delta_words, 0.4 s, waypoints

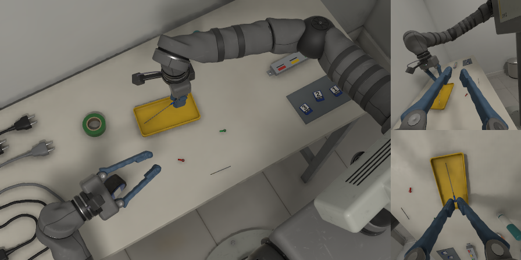R 6 1322 641, 5 100 2, -35 0 94, 6. L -57 1208 420, 80 1 59, 51 51 -69, 22. Camera 1388, 4 92 39, 100 -4 0

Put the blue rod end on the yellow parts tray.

R right 14 down 34 away 2 cw 2 close 6 L down 1 tipaway 1
